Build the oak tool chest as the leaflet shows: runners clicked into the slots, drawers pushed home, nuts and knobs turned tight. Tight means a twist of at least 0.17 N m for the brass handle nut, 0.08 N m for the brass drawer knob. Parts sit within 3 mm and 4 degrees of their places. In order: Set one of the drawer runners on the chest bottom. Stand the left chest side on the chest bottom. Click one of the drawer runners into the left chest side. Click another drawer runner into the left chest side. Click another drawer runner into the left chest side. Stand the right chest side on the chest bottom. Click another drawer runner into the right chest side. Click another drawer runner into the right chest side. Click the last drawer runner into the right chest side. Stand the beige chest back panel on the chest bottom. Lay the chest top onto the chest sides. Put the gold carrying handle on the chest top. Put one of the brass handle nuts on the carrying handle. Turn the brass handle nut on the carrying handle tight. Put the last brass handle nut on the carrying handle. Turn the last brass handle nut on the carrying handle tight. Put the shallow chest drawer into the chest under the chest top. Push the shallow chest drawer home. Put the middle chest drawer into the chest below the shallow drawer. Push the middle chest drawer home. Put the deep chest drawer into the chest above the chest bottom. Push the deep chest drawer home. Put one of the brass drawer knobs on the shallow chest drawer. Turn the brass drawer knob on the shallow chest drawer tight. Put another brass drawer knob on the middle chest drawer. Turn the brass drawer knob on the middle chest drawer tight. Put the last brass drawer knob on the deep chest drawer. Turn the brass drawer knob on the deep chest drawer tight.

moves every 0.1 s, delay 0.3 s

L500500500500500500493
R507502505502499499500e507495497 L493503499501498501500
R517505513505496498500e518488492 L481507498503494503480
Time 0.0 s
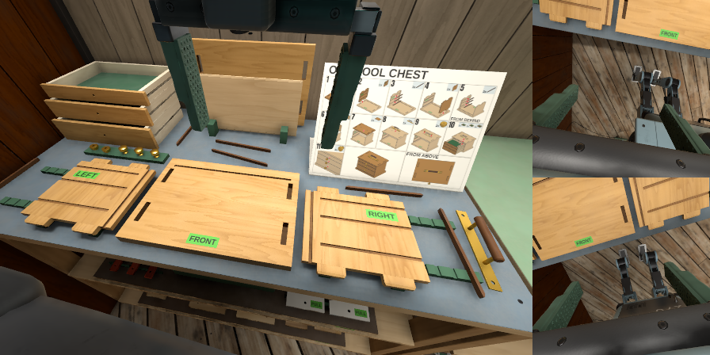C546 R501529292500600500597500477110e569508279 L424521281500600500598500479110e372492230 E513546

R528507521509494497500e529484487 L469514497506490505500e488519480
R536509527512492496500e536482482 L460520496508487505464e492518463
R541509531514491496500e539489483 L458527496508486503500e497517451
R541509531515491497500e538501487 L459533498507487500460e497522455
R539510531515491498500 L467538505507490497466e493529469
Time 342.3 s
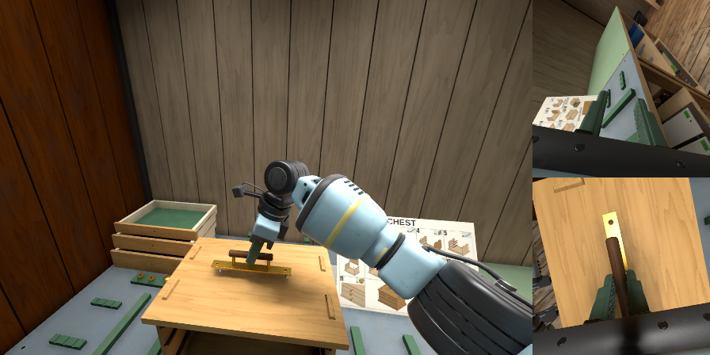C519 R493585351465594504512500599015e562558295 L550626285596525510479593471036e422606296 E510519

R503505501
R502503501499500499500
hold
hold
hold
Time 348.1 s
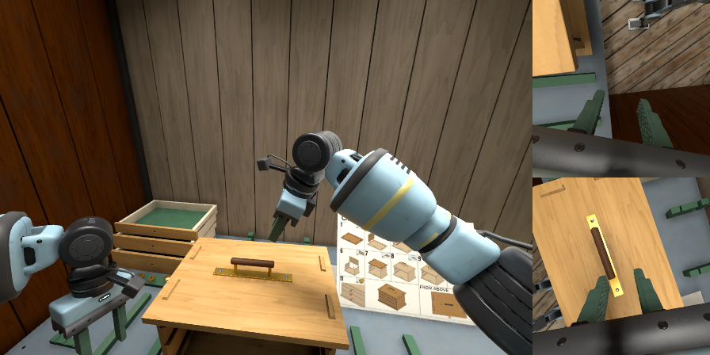C519 R507570354467592521524487596034e575552295 L424610319501598483460484410045e369543275 E510519

L502536542511498501500
L501535542513499499500
L497527536513500498500
L493517526511500497500e500505500
L494508515507500498500
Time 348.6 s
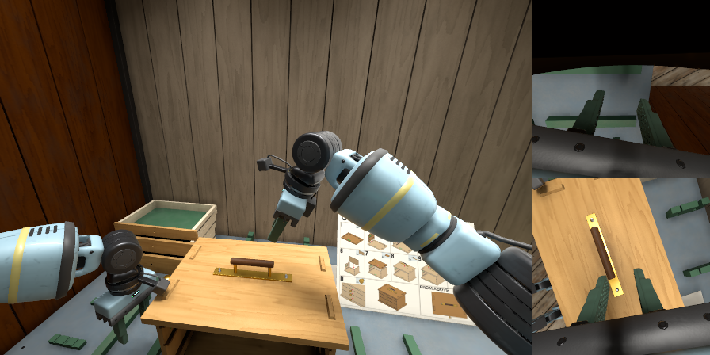C519 R507570354467592520524487596034e575552294 L422628341496600497465496406045e377547286 E510519

hold
hold
L500500501501500500500
hold
L500500500
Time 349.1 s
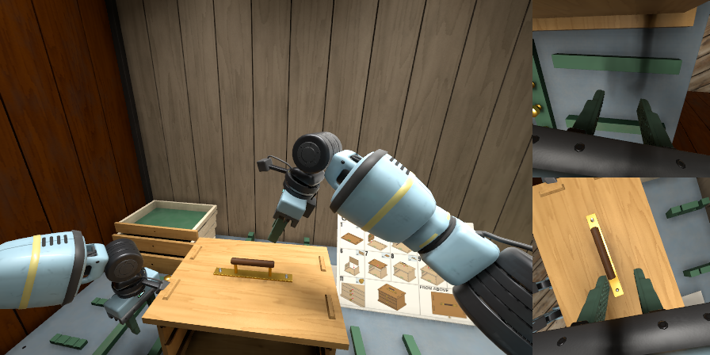C519 R507570354467592520524487596034e575552295 L420635350499599510465509407045e378550288 E510519

B501502498
B502507495
B504513490
B506519486
B507525483
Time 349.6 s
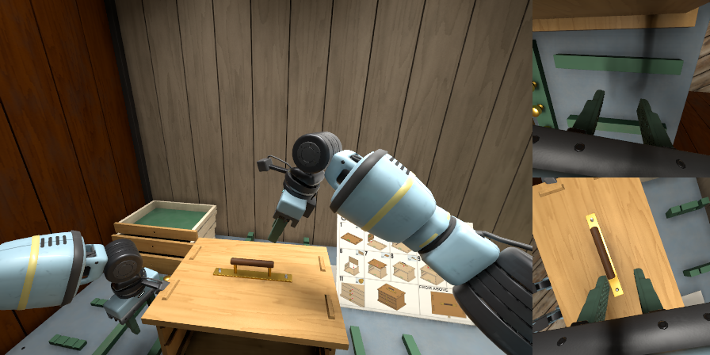C519 R507570354467592520524487596034e575552295 L420634351499599511466510407045e378550288 E510519

B508529480
B510531477
B511533475
B511535475
B511535474
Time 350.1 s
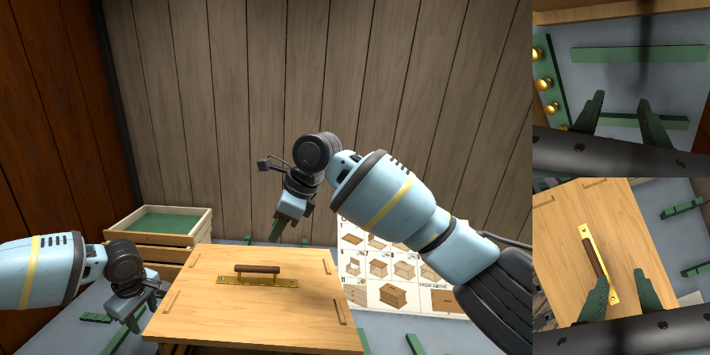C519 R507570354467592520524487596034e576552295 L420634350499599511466510407045e379550286 E510519

B510534475
B510532477
B509529479
B508525481
B506520485
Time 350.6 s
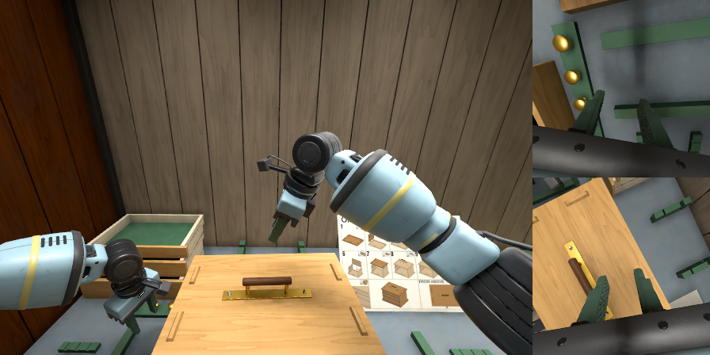C519 R507570354467592520524487596034e576552294 L420635350499599511466510407045e380550286 E510519

B504514489
B502509494
hold
hold
hold
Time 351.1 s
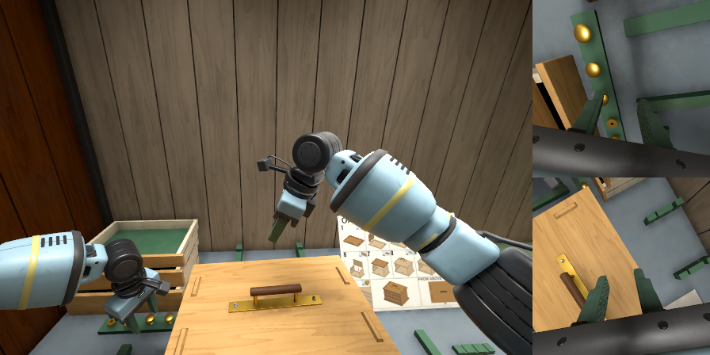C519 R507570354467592520524487596034e576552294 L420635350499599511466510407045e379550287 E510519

hold
hold
L499500500500499500500
L498500501500496501500
L496500502501492501500
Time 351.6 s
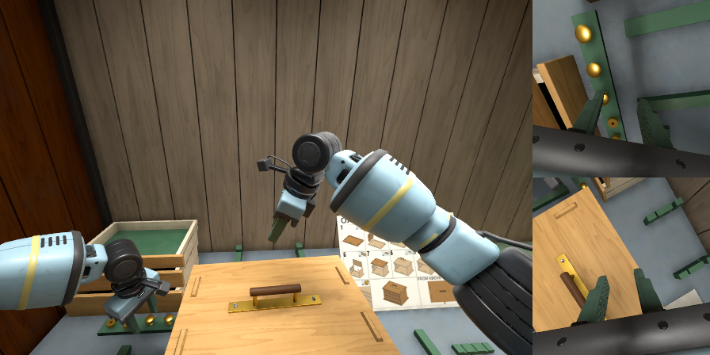C519 R507570354467592520524487596034e575552295 L420634350499599511466510407045e378550288 E510519

L494501502501487501500
L492501502501484502500
L492500503501483502500
L492500503501483501500
L492500502501483501500
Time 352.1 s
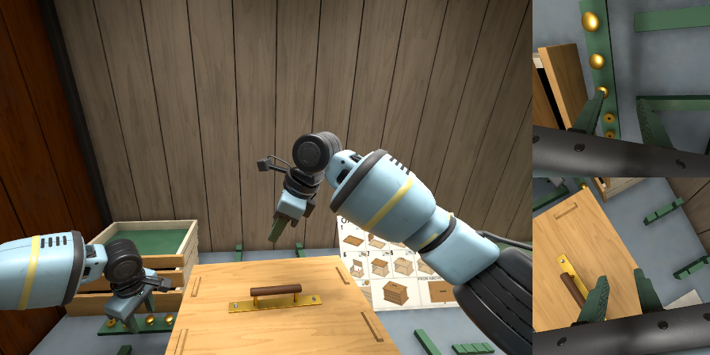C519 R507570354467592520524487596034e575552295 L418635351495599512480510403045e378550288 E510519

L491500502501483500500
L490500504501483500500e501498501
L489500504501483500500e501497501
L490499504501483499500
L489499504501483499500
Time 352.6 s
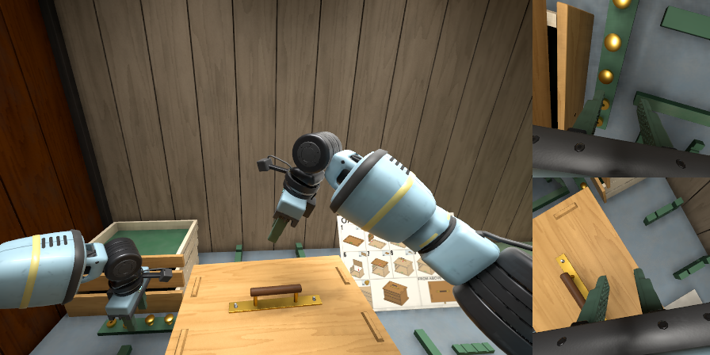C519 R507570354467592520524487596034e575552294 L413635352490599511512512401045e378551288 E510519

L489499505501484498500
L489499506500484498500
L489500507500483497500
L490500507500483497500
L491500506499483496500
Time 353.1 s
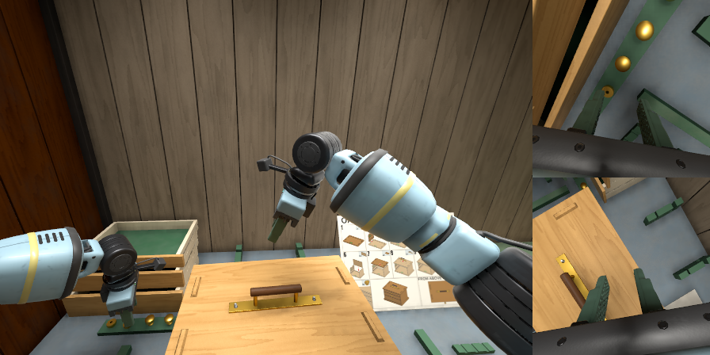C519 R507570354467592520524487596034e575552294 L407634355489599510542513410045e378550288 E510519

L493501505499484496500
L495504503498485496500
L497509502498487496500e504501504
L498516501499492497500
L498521501500497499500
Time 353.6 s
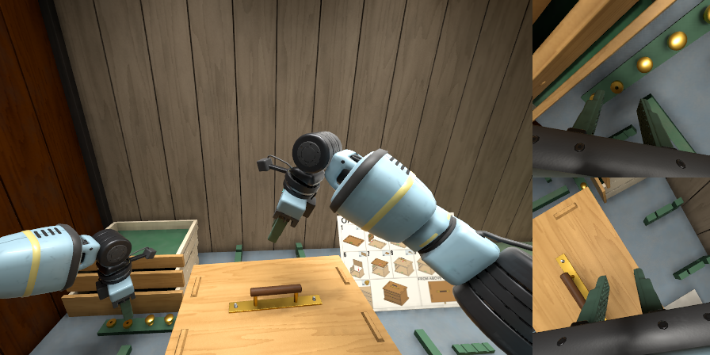C519 R507570354467592520524487596034e575552294 L402635358493600505569509428045e379552289 E510519

L499515500
hold
hold
L500500500
L500502500
